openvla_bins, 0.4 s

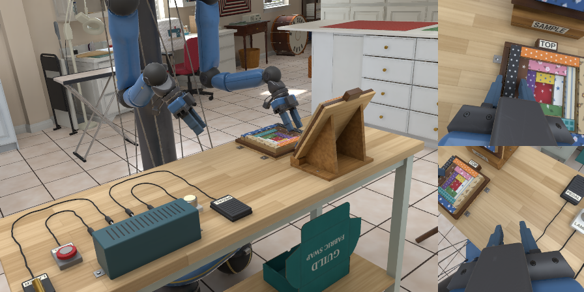R -63 -60 1345, 63 75 21, -13 37 -92, 37. L 296 -77 1601, 38 91 -13, -82 27 -51, 37. Camera 585, -8 -93 -36

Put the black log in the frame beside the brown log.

128 128 128 128 128 128 101 127 128 129 128 128 128 101
